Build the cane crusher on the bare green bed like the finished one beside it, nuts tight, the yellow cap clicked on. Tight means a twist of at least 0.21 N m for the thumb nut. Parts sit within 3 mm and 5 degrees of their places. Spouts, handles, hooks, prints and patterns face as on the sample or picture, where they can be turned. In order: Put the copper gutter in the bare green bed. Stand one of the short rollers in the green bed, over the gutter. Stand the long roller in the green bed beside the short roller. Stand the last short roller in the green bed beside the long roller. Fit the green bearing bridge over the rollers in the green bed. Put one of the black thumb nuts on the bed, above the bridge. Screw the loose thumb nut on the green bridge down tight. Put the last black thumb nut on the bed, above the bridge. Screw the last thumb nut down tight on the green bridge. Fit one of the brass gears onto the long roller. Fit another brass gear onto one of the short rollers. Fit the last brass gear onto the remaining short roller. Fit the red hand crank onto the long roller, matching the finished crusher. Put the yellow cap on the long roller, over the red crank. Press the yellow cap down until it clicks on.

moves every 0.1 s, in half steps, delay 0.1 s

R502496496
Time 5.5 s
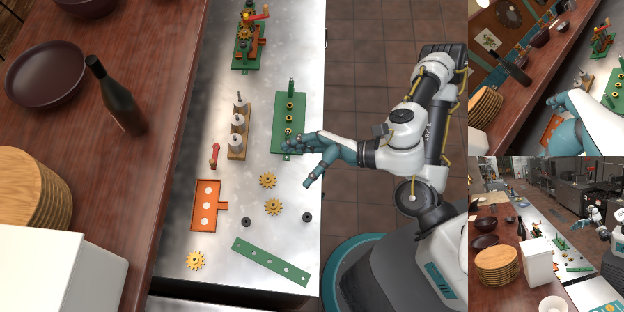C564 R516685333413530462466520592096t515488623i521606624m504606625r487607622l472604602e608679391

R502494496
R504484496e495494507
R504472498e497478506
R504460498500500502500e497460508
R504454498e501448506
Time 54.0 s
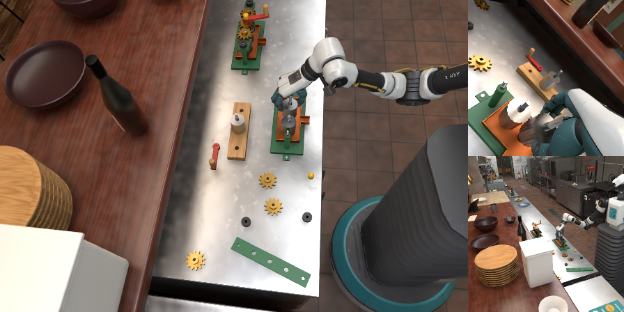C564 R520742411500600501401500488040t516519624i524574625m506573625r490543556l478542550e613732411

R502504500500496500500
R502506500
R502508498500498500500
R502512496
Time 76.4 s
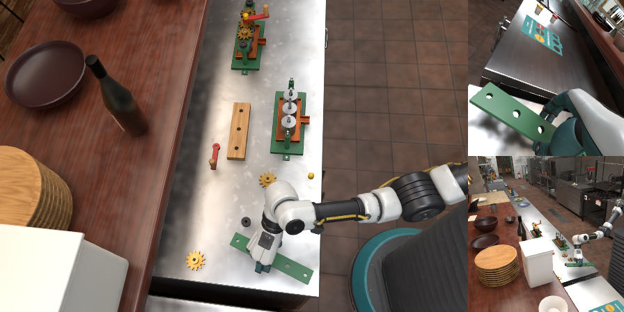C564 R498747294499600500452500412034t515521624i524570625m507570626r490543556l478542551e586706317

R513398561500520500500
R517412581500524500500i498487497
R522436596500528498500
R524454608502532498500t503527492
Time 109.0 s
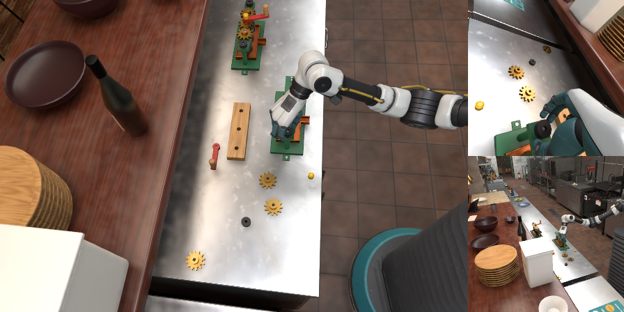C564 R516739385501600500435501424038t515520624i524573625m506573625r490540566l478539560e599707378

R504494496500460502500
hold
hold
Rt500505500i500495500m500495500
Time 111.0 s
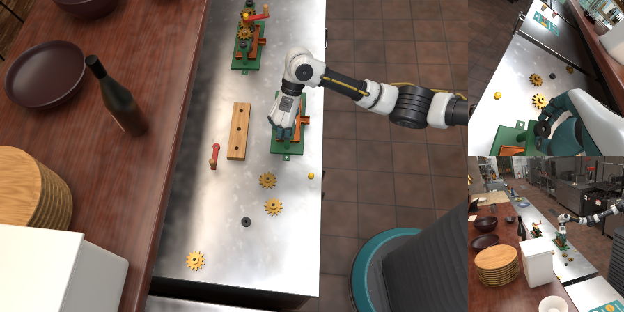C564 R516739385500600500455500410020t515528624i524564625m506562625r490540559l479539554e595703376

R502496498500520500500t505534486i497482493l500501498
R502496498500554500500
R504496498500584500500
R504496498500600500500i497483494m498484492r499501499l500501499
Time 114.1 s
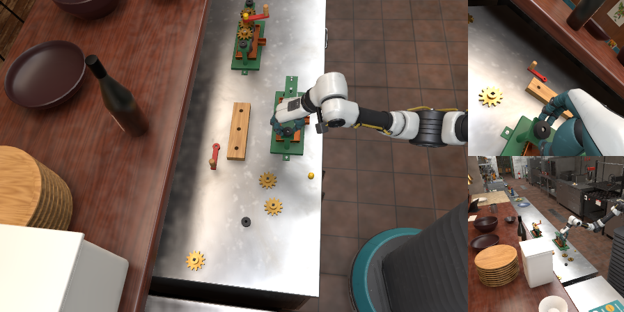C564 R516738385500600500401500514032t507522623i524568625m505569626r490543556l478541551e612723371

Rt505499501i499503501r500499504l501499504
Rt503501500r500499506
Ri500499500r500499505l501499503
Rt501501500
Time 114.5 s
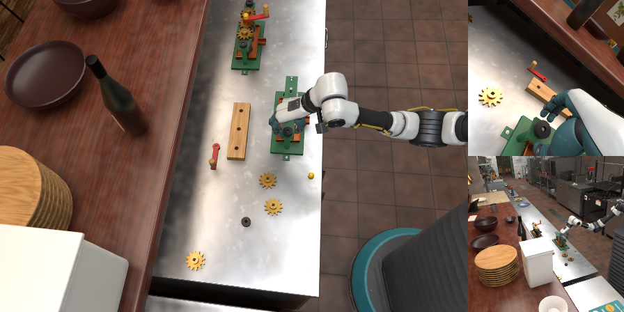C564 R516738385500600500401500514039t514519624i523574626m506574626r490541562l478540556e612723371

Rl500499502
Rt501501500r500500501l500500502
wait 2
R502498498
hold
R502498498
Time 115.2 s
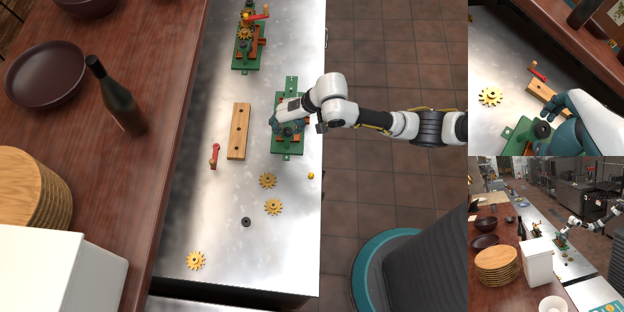C564 R516738385500600500401500514038t515520624i524573625m506574626r490540566l479539559e612723370

hold
hold
R502486498
R499476494t500497500i500502500m500502500
R491472477501498506500
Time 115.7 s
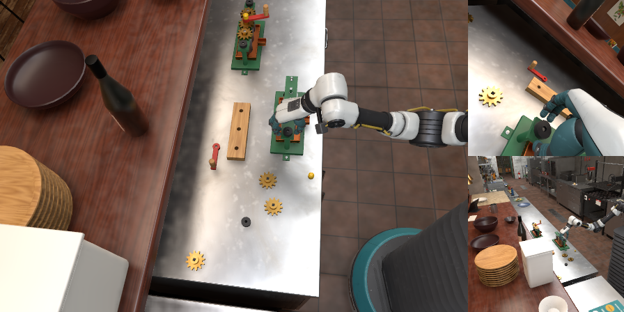C564 R516737385500600500401500514038t515520624i524573625m506574626r490540566l479539559e611723370

R479476454501494514500i500502500
R466494425503492524500
R456510406503490530500
R451522395503488528500
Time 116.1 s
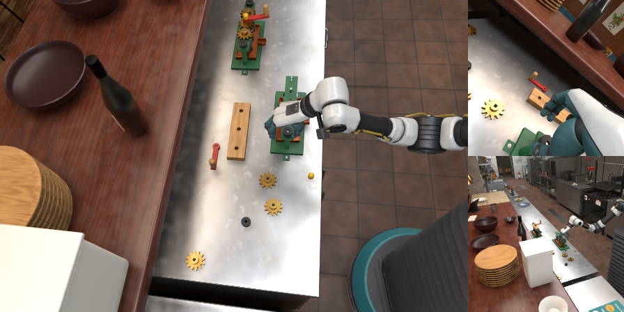C564 R510735375489599500401489510043t515518624i524576625m506576626r490540566l479539559e610727360

R447524395503486524500
R445530395502486516500
R445534395501488506500
R445536397501488494500
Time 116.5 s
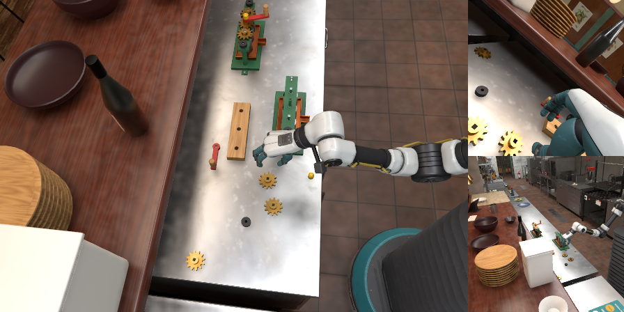C564 R499741354475597500403475501043t515518624i524576625m506576626r490540566l479539559e606729341

R445540401502488486500
R444542405502488480500
R448542409501488476500
R453538419501490476500
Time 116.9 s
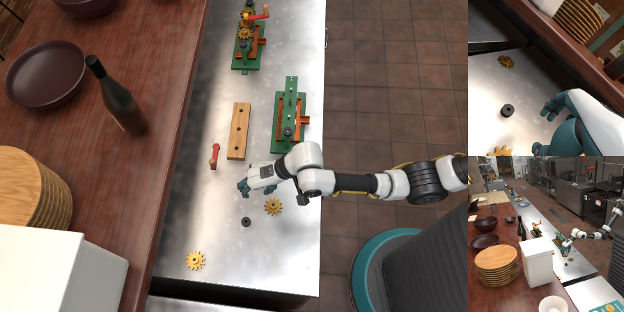C564 R487750335486599499401486493043t515518624i524576625m506576626r490540566l479539559e593718328

R463534432502492478500
R477530452501494486500
R491526475501498494500
R501518490500500498500
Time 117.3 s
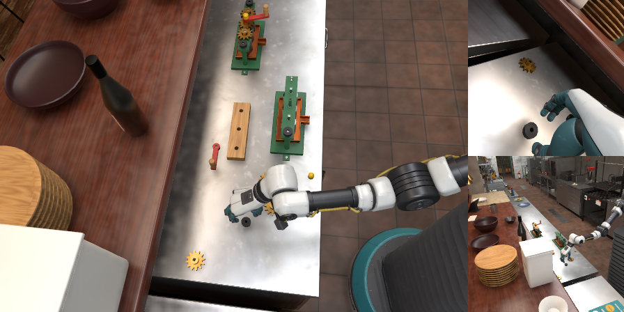C564 R481757323500600500401500487043t515518624i524576625m506576626r490540566l479539559e584706323

R502506498500500500500
hold
hold
R504496498
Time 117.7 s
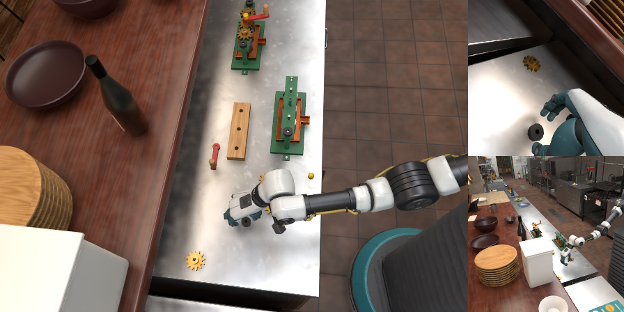C564 R481759323500600500401500487043t515518624i524576625m506576626r490540566l479539559e584705323

hold
hold
R502502498
R502508500
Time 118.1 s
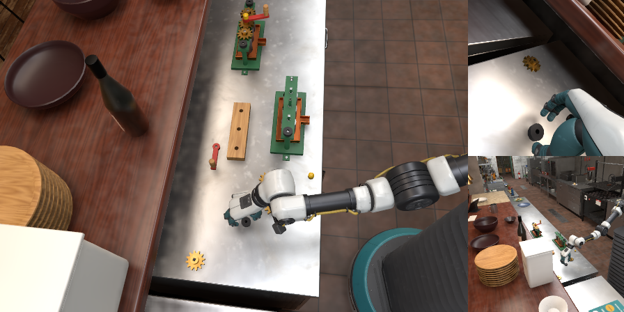C564 R481759323500600500401500487043t515518624i524576625m506576626r490540566l479539559e584705323

R502518500
R502524500
R502522498
R502512498
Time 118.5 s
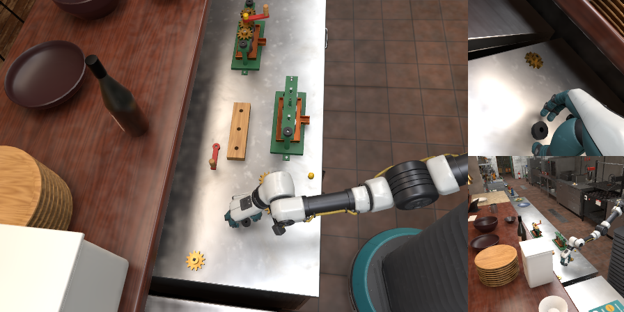C564 R481764323500600500401500487043t515518624i524576625m506576626r490540566l479539559e583704323

R504504498
hold
hold
Rt500506500i500494500m500493499
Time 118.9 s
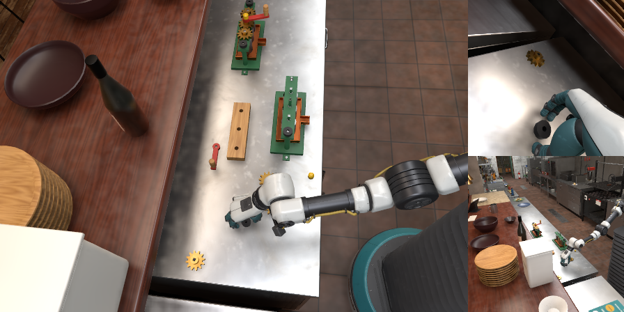C564 R481765323500600500401500487043t515518624i524576625m506575626r490540566l479539559e583704323

Rt500512500i500488500m500487499
Rt500512500i500488500m500488500
Rt500510500i500489500m500490500
Rt500498500i500497500m500501500
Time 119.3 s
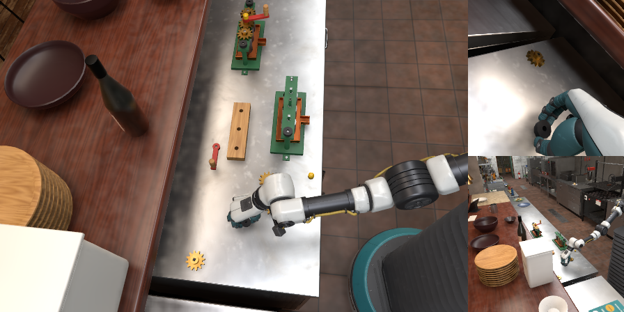C564 R481765323500600500401500487023t515526625i524564626m506565626r490540566l479539559e583704323

Rt501511497i499495498m500495497r500500499l500501499
Rt503525491i498491496m500489495r500500497l501500498
Rt503530489i498488495m499487494l501500497
R502496500t503527490r500500497l501500497
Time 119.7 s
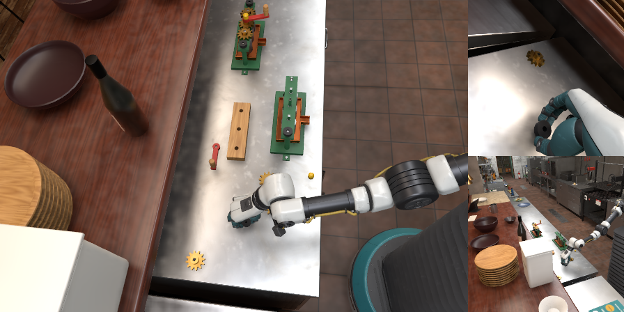C564 R481765323500600500401500487021t515529624i524563625m506565625r490540563l479539557e583704323

Rt503527490i498486496m499485494r500500497
Rr500500497l500500498
Rr500500497l500500498
hold
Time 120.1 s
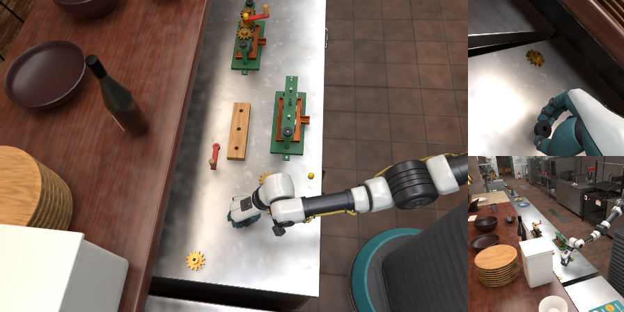C564 R481765323500600500401500487020t515528624i525563625m505564625r490540560l479539554e583704323

Ri497487495r500501497l500501498
R504490498
R504482498
R504464498t502528490r499501499l500501499
R502440498
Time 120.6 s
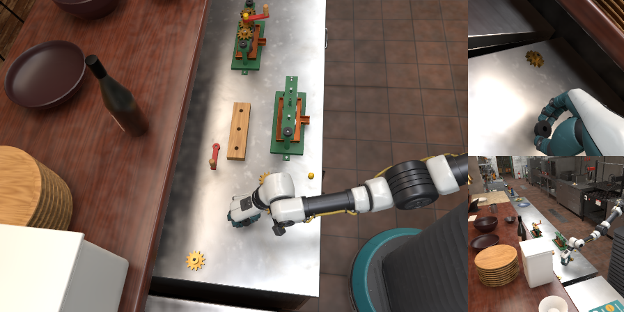C564 R481764323500600500401500487020t515528624i524563625m505564625r490541557l479540552e584705323

R502416500
R504398502r500501499l500501499
R507386511
R513386525t502529489i498486495r500501499
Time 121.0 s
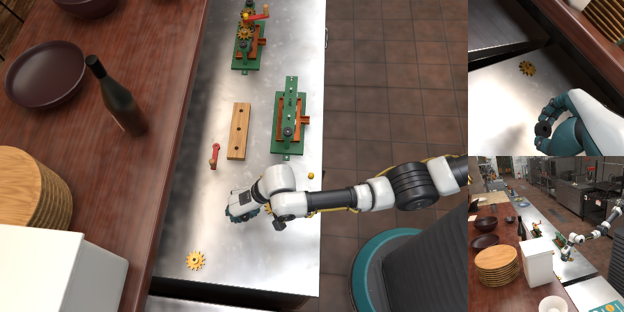C564 R481747323500600500401500487020t515528624i524563625m505564625r490542556l478542551e584705323

R519394546t503532487i498485495m500484493
R527406564
R533424581
R538444592i497485494
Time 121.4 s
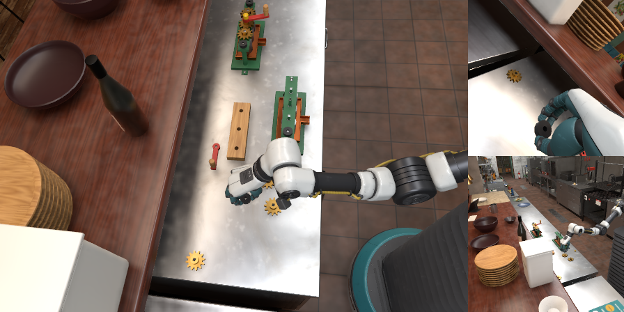C564 R485728333499600500401499487020t515529624i524563625m506564625r490543556l478542551e583705330

R541464602
R541478606
R542486608
R542490608
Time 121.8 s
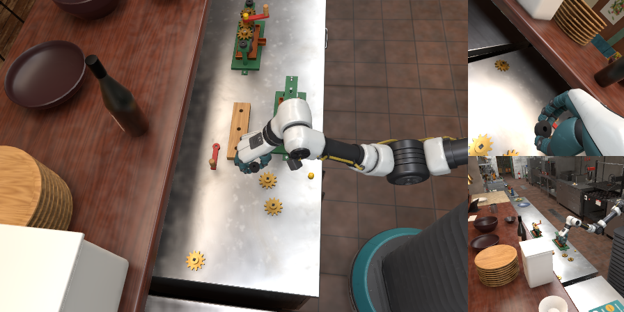C564 R492721354500600500401500487020t515528624i524563625m506564625r490543556l478542551e586709346

R544494608
R543494606
R543494606
R544496608
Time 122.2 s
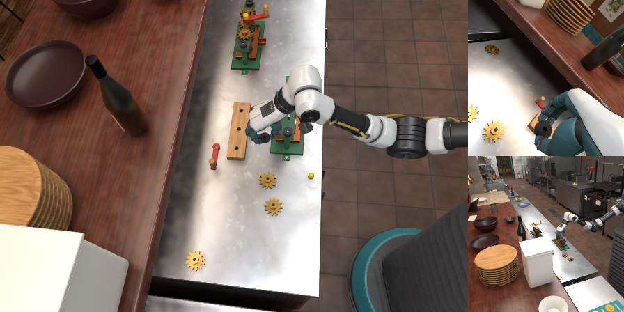C564 R500721376500600500401500487020t515528624i524563625m506564625r490543556l478542551e593709364

R544496608
R544498608
R542498608
R544502608
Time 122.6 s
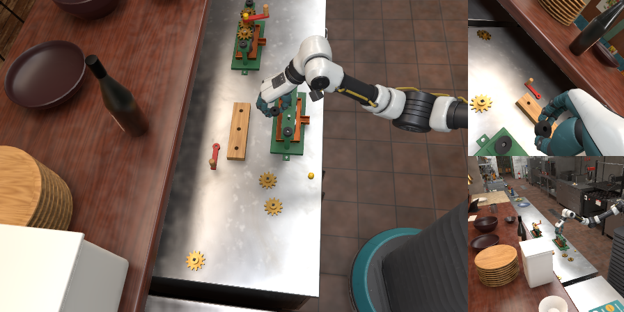C564 R509721398500600500401500487020t515528624i524563625m506564625r490543556l478542551e602706381

R544500608
R544502608
R541504606
R541512604
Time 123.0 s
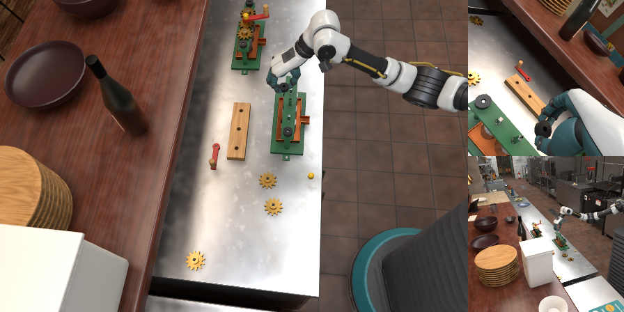C564 R517722420500600500401500487020t515528624i524563625m506564625r490543556l478542551e609699393

R535524587
R526544558
R515548527
R509540509
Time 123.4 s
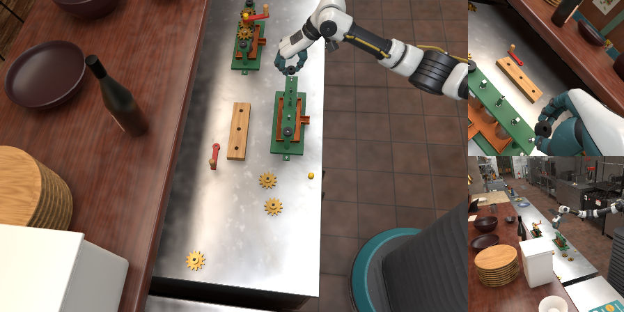C564 R523729436500600499401500487020t515528624i524563625m506564625r490543556l478542551e611696397

R504520500
hold
hold
hold
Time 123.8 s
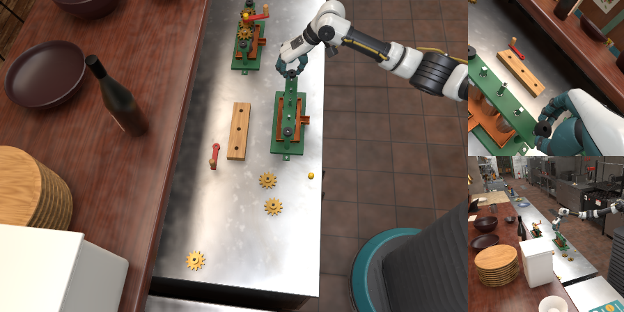C564 R523734436500600500401500487020t515528624i524563625m506564625r490543556l478542551e612697396

hold
hold
hold
R504496496
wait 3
R504500498
R504504498
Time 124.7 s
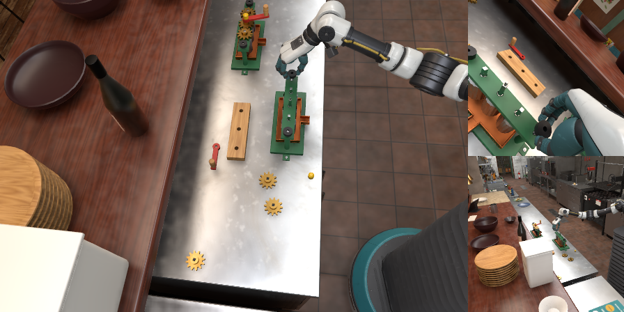C564 R523734436500600500401500487020t515528624i524563625m506564625r490543556l478542551e612697396

R504508496
R502508496
R502508496
R502506498
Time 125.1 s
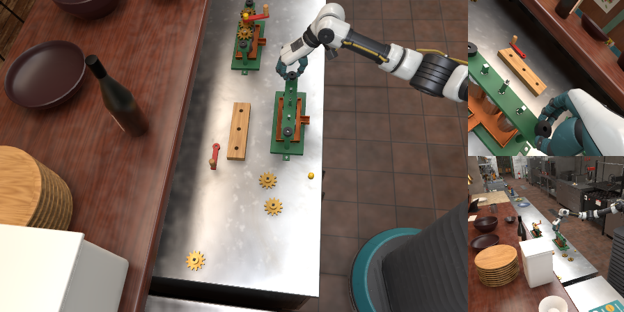C564 R523736436500600500401500487020t515528624i524563625m506564625r490543556l478542551e612698396

R504504498
hold
hold
R504496498500532500500
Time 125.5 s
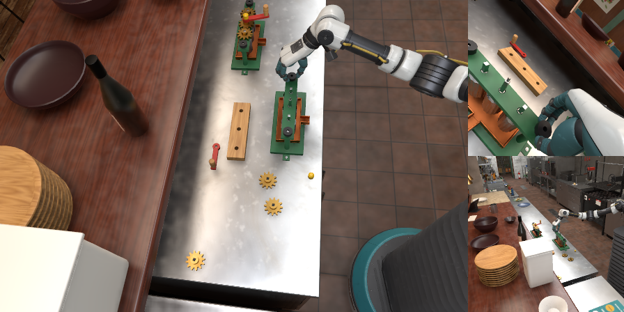C564 R523737436500600500401500487020t515528624i524562625m506564625r490543556l478542551e612698396

R504496498500564500500
R504496496502584500500
R504496496500590500500
R504496496500596500500
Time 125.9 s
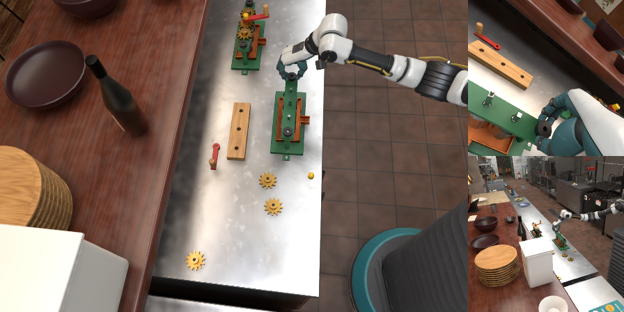C564 R523737436500600500407500536020t514529624i524563625m506564625r490543556l478542551e617706394

R504496498500602500500t503531487m500482492
R504496498500610500500
R504496498500614500500
R504496496500610498500
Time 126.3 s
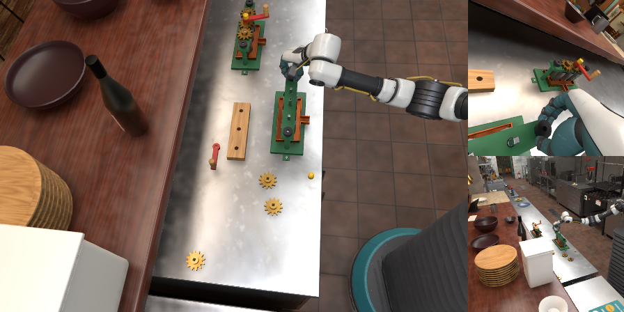C564 R523737436499600500455500589020t514529624i524563625m507564625r490543556l478542551e606710382

R504496496500594498500
R504496496502580498500
R506496495500570498500t504529489i497487496m498484493
R506496495500550498500t501514496i499494498m499493497
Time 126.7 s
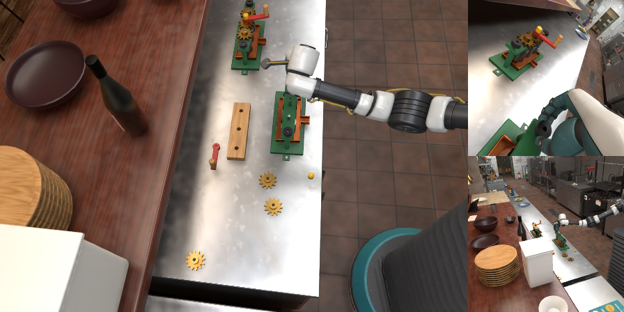C564 R523737436499600500511500599020t514528624i524563625m507564625r490543556l478542551e591701371

R506496495500524500500t500499500i500501500m501500500
Rt500497500i500502500m501502500
Rt500496500i500504500m501504500
R504496496t500488500i500512500m500512500r500498502l500499501
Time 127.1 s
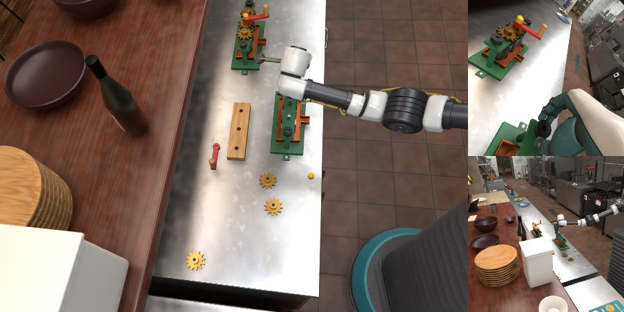C564 R523737436499600501522500598026t514526624i524566625m508567625r490543556l478542551e588698370

Rt500480500i501524499m499522499r500498506l501498505
Rt501484500i499519499m499516499r500500505l500499504
Ri499509500m499508500r500500503l501498504
Rr500500502l501498503
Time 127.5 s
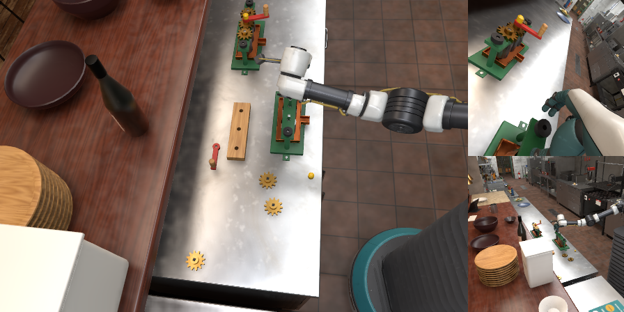C564 R523737436500600500522500598064t515509624i524587625m507587625r490541561l478540555e588697370

Rr500500502l501499503
Rr500500502
Rr500500502
R504496498500482500500r500500502l500500501
R504496498500454500500t500498501l500500501
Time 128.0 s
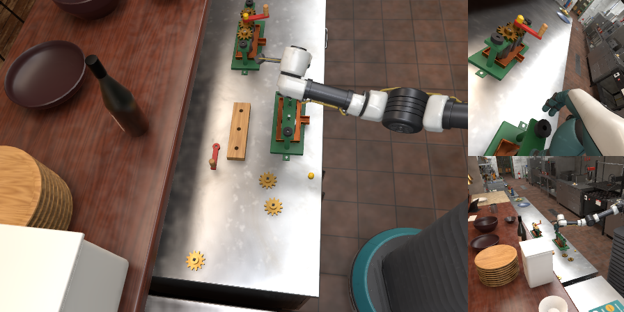C564 R523737436500600500521500598064t515508624i524587625m507587626r490541564l479539558e589699370

R504496498500434500500r500499501
R504496498500418500500t499497500r500499501
R504496498500404500500t499498500
R504496498500396500500t500500499
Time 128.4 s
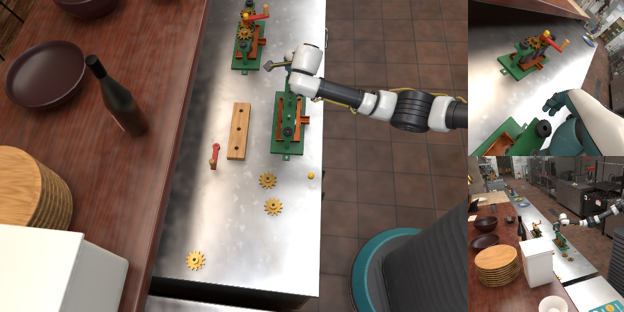C564 R523737436500600500474500597066t515506625i524587625m507587626r490540566l479539559e603710379

R502494498500392500500t500501500
R502494498500394500500t500501500
R502494498500396502500t500501500
R494494501498422502500
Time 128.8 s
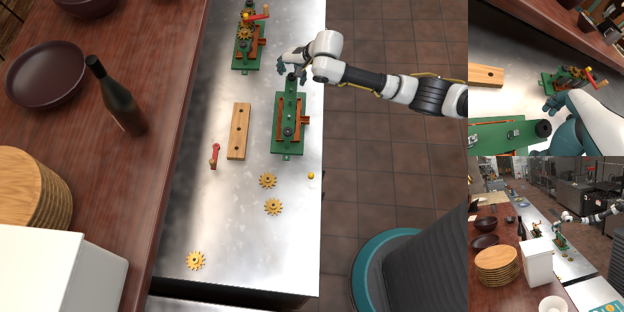C564 R523737436501600501416501555065t515507625i524587625m507587626r490540566l479539559e616707392

R483494508498460502500
R473494509
R471496507
R478496504500500500500
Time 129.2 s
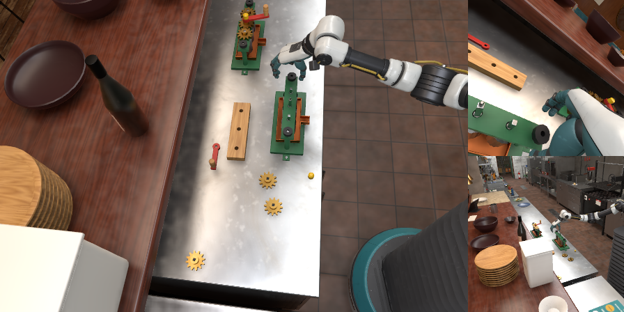C564 R519737438500600500405500531064t515507624i524587625m507587626r490540566l479539559e610703391

hold
hold
R500496498t500505500
R495496490t500506500
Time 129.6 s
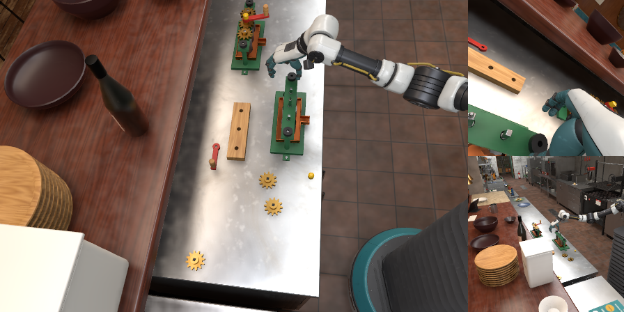C564 R517737438500600500405500530069t515503624i524587625m507587626r490540566l479539559e607702390

R486496483t500507500
R478496484t501508501
R473496489t502510501
R472496501t501512501
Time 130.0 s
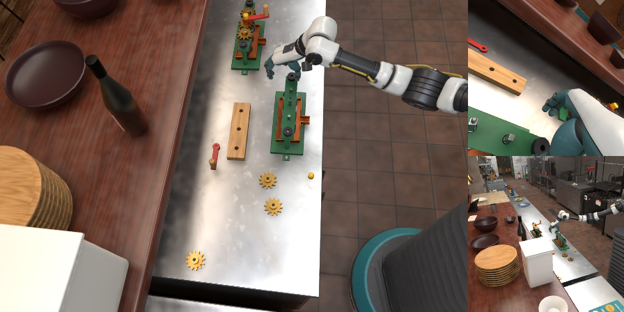C564 R515737436501600500405501530072t515500624i524587625m507587626r490540566l479539559e603701387

R473496513t500515501
R484496524t497515500
R497496528t494511499
R511496527t493505499
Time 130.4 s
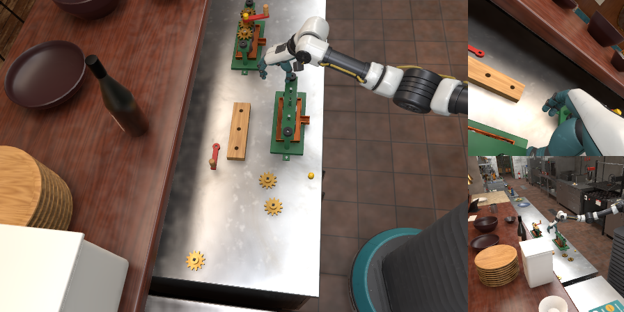C564 R510737439500600500405500531058t520514625i524587625m507587626r490540566l479539559e596694384

R520496522t495498500
R527494511t499493500
R532496503t500490500
R531496491t501489500
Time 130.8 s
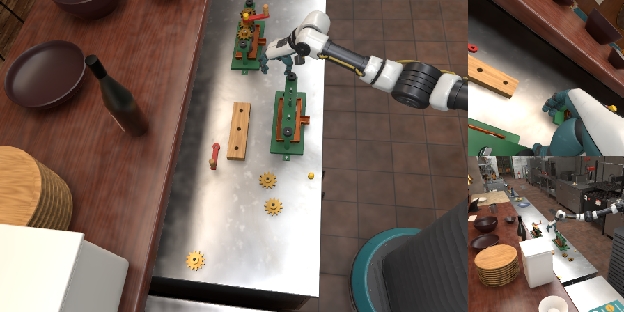C564 R513737443500600500405500531055t513517624i524587625m507587626r490540566l479539559e600696387

R528498481t502487500
R519498470t503488500
R508496465t505490500
R496496466t507494500
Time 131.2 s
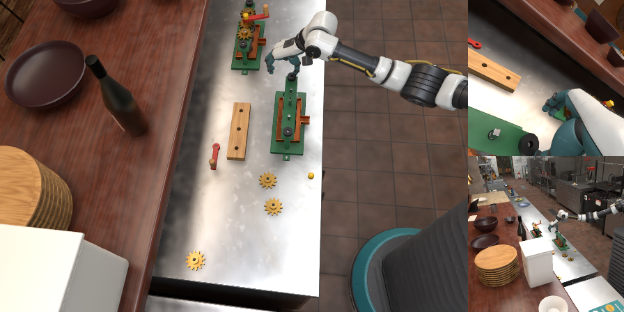C564 R517737441500600501405500530067t510505624i524587625m507587626r490540566l479539559e607702390

R487496469t507498501
R478496480t505502501
R475496493t503504501
R476498505t500505500
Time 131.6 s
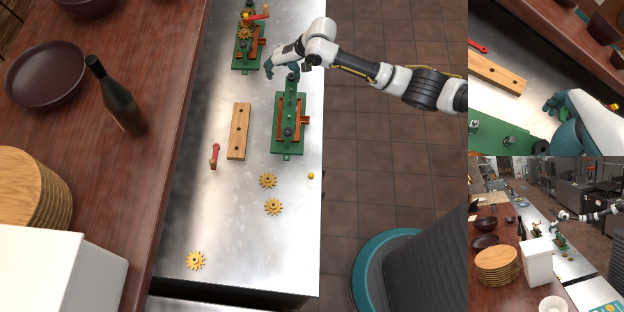C564 R514737436500600500405500530071t518500624i524587625m507587626r490540566l479539559e603701387

R481496512t498507500
R488496519t496509500
R497496526t494510500
R509496529t491509500
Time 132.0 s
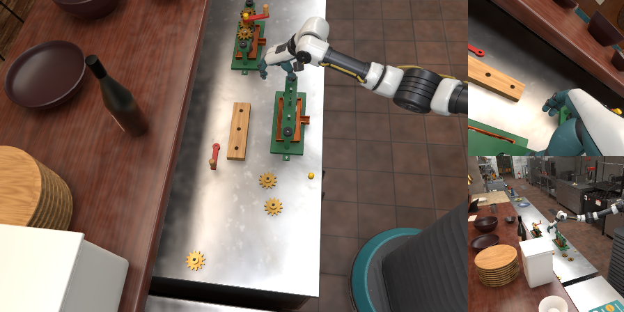C564 R510737438500600499405500531068t524503624i524587625m507587626r490540566l479539559e596695384

R521498528
R532498521t487501500
R537498510t489496500
R538498496t492492500
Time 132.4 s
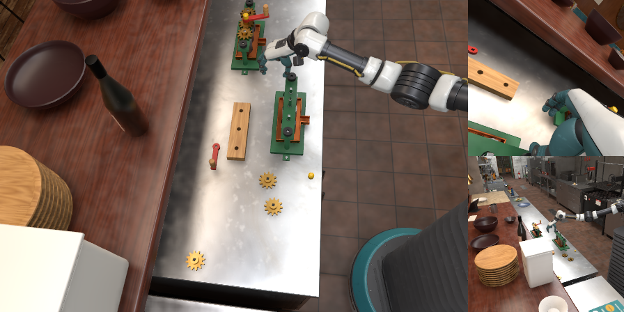C564 R512737443500600500405500531054t514518624i524587625m507587626r490540566l479539559e599695387

R530498481t496489500
R521496472t500491500
R509496469t503493500
R497498468t506495500
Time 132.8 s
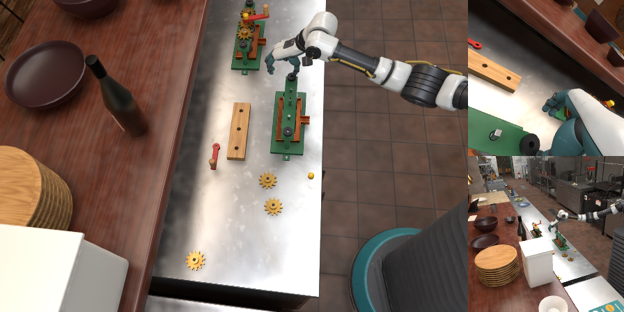C564 R517737440500600500405500531065t507507624i524587625m507587626r490540566l479539559e607702390

R487498473t507498500
R480496482t508501501
R473496491t509505501
R472496501t507508501
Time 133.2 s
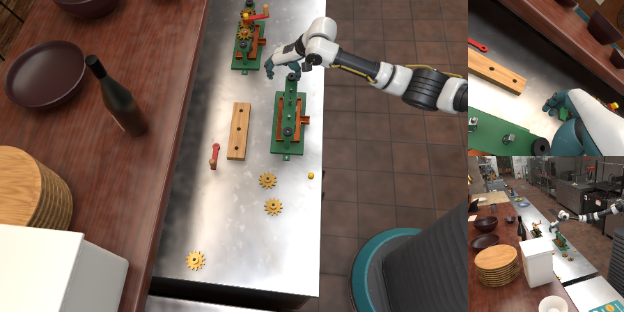C564 R515738436501600500405501530073t513498624i524587625m507587626r490540566l479539559e604701387

R473496511t504511501
R484496522t500512500
R495496527t496511500
R509496527t493508500
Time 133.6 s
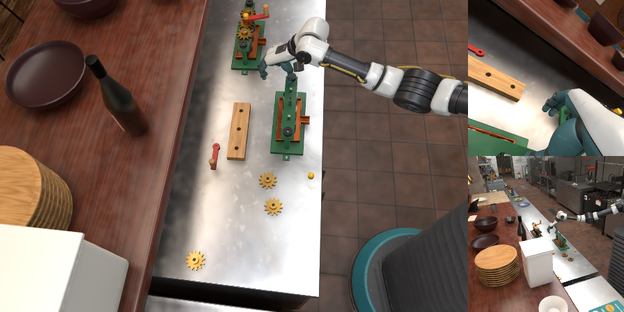C564 R510738438500600499405500531065t523507624i524587625m507587626r490540566l479539559e596695384

R521496526t491504500
R532496519t490500500
R537498510t491495500
R536498496t493490500
